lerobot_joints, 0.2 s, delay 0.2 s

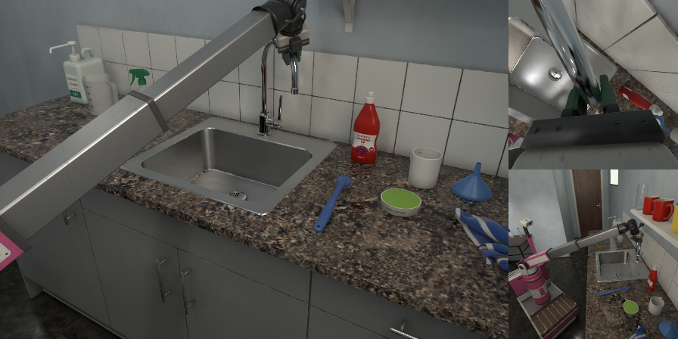R joints -30 112 337 361 17 -88 -61, 969 659 481, 19 45 -87, 97 2 23, 24. Camera 571 -558 775, 20 86 -47, 97 -23 -1
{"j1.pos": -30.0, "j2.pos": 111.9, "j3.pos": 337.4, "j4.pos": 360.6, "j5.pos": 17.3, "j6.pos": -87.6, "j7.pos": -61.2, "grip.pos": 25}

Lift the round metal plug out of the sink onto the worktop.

{"j1.pos": -30.0, "j2.pos": 111.7, "j3.pos": 339.6, "j4.pos": 362.8, "j5.pos": 17.4, "j6.pos": -86.9, "j7.pos": -62.5, "grip.pos": 53}
